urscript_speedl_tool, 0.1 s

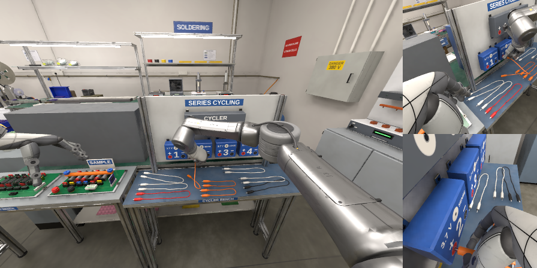R -34 447 603, -31 80 51, 94 34 5, 0, tips 18 39 121, 20 61 123, 7 49 67, -11 47 60. L -434 281 333, 33 94 -10, -26 -1 -96, 104, tips 9 10 133, 25 -112 135, 6 -113 135, -11 -113 131. Base. Camera 1341, 0 44 90, 100 0 0

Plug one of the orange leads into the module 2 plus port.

speedl(in_tool([0.006, 0.003, 0.007, -0.01, 0.05, 0.02]), a=5) # right
rq_move(255) # right
set_thumb([0.000, 0.020, -0.017]) # right
set_index([0.007, -0.015, -0.021]) # right
set_middle([0.000, 0.000, 0.000]) # right
set_ring([0.000, 0.000, 0.000]) # right
speedl(in_tool([0.005, 0.002, -0.001, 0.00, 0.00, 0.00]), a=5) # left
rq_move(0) # left
set_thumb([0.000, 0.000, 0.000]) # left
set_index([0.000, 0.000, 0.000]) # left
set_middle([0.000, 0.000, 0.000]) # left
set_ring([0.000, 0.000, 0.000]) # left
set_base([0.000, 0.000, 0.00])
